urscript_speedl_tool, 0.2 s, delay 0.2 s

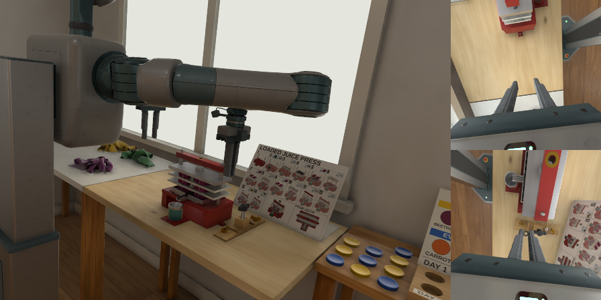R 50 319 1048, 0 100 0, 65 0 76, 14. L -311 291 1381, 0 100 0, -63 0 -77, 44. Base. Camera 542, 3 22 97, 99 -11 0

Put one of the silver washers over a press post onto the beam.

speedl(in_tool([0.090, 0.040, 0.016, 0.00, 0.00, 0.00]), a=5) # right
rq_move(254) # right
speedl(in_tool([-0.003, 0.000, 0.000, 0.00, 0.00, 0.00]), a=5) # left
rq_move(168) # left
set_base([0.000, 0.000, 0.00])
